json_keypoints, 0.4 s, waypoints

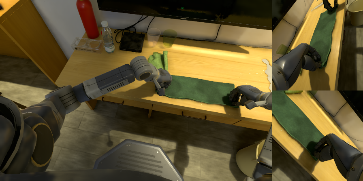R 465 -384 516, 1 0 -100, 96 26 1, 7, tips 15 38 123, 21 59 125, 4 60 125, -12 61 122, -28 62 109. L 469 -41 517, 0 -1 -100, -64 77 -1, 10, tips 15 -36 124, 21 -60 125, 4 -61 125, -13 -62 122, -28 -64 110. Camera 97 13 1104, 49 10 -86, 20 -98 0
{"right": {"points": [463.6, -383.1, 636.4, 451.9, -387.1, 516.3, 478.2, -379.9, 516.5], "thumb": [15.3, 37.6, 122.9], "index": [20.6, 59.5, 124.7], "middle": [4.2, 60.1, 124.6], "ring": [-12.5, 60.5, 121.7], "little": [-27.7, 62.3, 109.4]}, "left": {"points": [468.9, -39.6, 637.0, 459.9, -29.2, 516.9, 479.1, -52.0, 517.2], "thumb": [14.7, -35.6, 123.7], "index": [21.0, -59.9, 125.4], "middle": [4.3, -61.0, 124.9], "ring": [-12.5, -61.6, 121.9], "little": [-27.9, -63.5, 109.6]}}

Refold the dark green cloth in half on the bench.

{"right": {"points": [452.8, -382.8, 635.5, 441.9, -386.4, 515.5, 464.5, -380.2, 515.5], "thumb": [15.5, 39.1, 122.7], "index": [21.1, 57.8, 124.4], "middle": [4.2, 59.1, 124.6], "ring": [-12.5, 56.3, 121.6], "little": [-27.6, 58.1, 109.4]}, "left": {"points": [449.4, -37.4, 636.4, 437.9, -23.4, 516.4, 461.2, -51.2, 516.4], "thumb": [15.4, -29.2, 124.6], "index": [21.0, -61.7, 125.4], "middle": [3.3, -60.0, 125.9]}}
